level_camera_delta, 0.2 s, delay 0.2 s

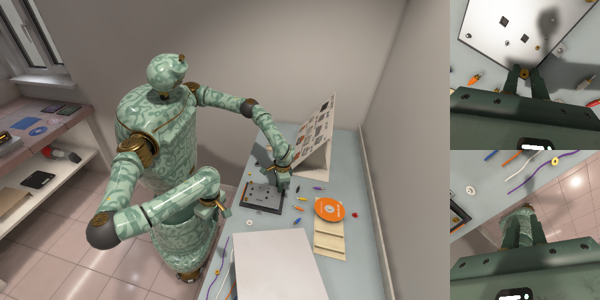R -82 723 493, -1 100 0, -59 0 -81, 21. L 201 821 728, 1 100 0, -10 0 99, 23. Base. Camera 857, -3 63 78, 100 5 0

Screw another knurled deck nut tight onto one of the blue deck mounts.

R500500500 L501501500500400500501 B500500500
